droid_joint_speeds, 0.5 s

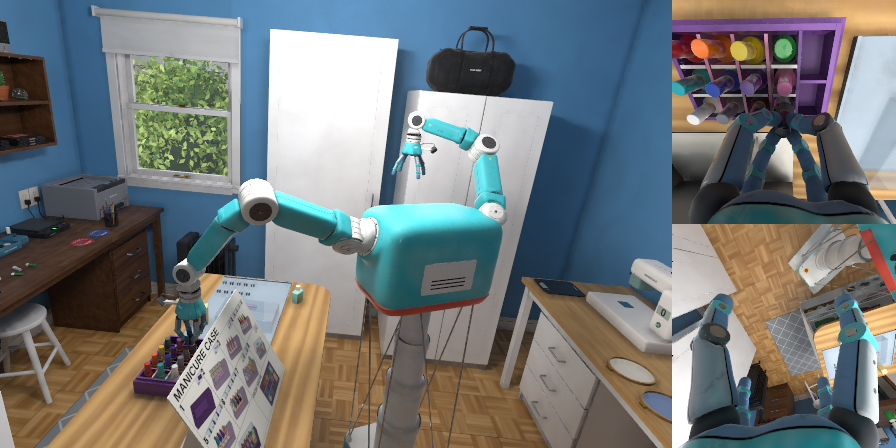R joints 131 53 -87 83 -48 104 151, 394 -141 523, 0 0 -100, 0 100 0, 126, tips 0 -73 123, 72 0 123, 0 72 123, -72 0 123. L joints 38 122 -110 90 -36 36 -40, 66 741 102, -2 1 -100, 94 33 -1, 10, tips 0 12 123, 13 0 123, 0 -12 123, -11 0 123. Torso joints 564. Base. Camera -978 748 824, 87 -37 -33, -36 -93 8

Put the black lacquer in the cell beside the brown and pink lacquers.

[0.00, 0.00, 0.00, 0.00, 0.00, 0.00, 0.00, 0.00, 0.000, 0.000, 0.000, 0.000, 0.000, 0.000, 0.000, 0.000, 0.000, 0.000, 0.000, 0.000, 0.00, -0.11, -0.09, -0.05, 0.10, -0.10, -0.07, 1.00, 0.000, 0.000, 0.000, 0.000, 0.000, 0.000, 0.002, 0.000, 0.002, 0.000, 0.000, 0.000, 0.000, 0.000, 0.000, 0.000]
